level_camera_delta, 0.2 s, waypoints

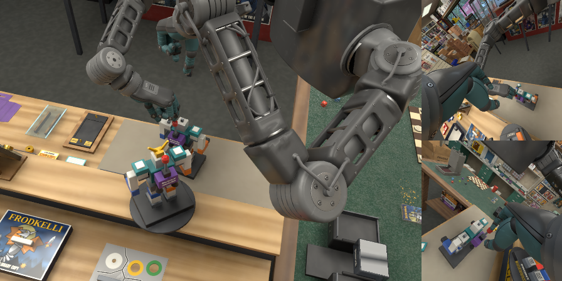R -84 740 730, 17 99 -1, 99 -17 -4, 16, tips 15 25 124, 15 69 125, 7 43 74, -10 40 66. L -36 488 649, -1 100 0, 53 1 -85, 19, tips 15 -23 124, 15 -70 125, 6 -44 74, -10 -40 66. Base. Camera 979, 4 75 66, 100 -6 0

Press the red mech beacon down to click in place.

R505506499501500501498t500499500i500499500m500500499r500500500 L500501500499501500499t500500500i500500500m500501500r500500500 B500500500
